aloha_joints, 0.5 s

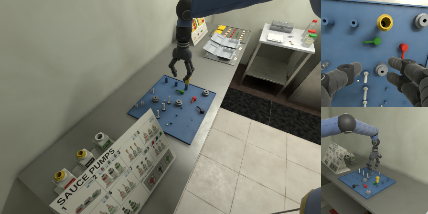R joints 119 55 -134 90 -73 18 -59, 771 -555 176, -5 2 -100, -100 -1 5, 45, tips 0 -34 177, 15 33 178, -15 34 178. Torso joints 724. Base. Camera 479 161 729, 35 -58 -74, -85 -52 1
[2.083, 0.951, -2.332, 1.569, -1.275, 0.321, -1.037, 0.30, 0.000, -0.034, 0.177, 0.015, 0.033, 0.178, -0.015, 0.034, 0.178, 0.724, 0.000, 0.000, 0.000]

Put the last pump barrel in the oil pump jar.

[2.092, 1.020, -2.373, 1.495, -1.290, 0.308, -1.179, 0.30, 0.000, -0.035, 0.176, 0.015, 0.034, 0.178, -0.015, 0.034, 0.178, 0.725, 0.000, 0.000, 0.000]
